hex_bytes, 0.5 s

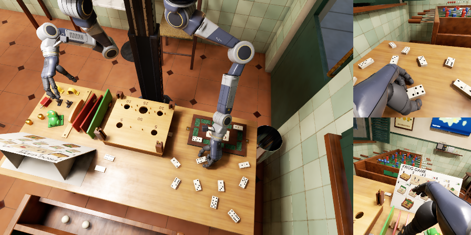R -476 734 548, 37 87 -33, -31 -22 -92, 96, tips 15 -12 123, 21 106 124, 4 106 125, -13 107 122, -28 104 102. L 151 994 302, -52 84 -18, -34 0 94, 26, tips 16 -18 124, 16 -75 125, 6 -44 75, -10 -41 66, -21 -39 60. Base. Camera 1789, 2 88 48, 100 -2 0

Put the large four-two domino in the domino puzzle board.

7FF80580380080080000080080080080080080080080080080080080080080080081B7FC7D8800800800D727FC7A28007F9869800800800800800800800800800800800800800
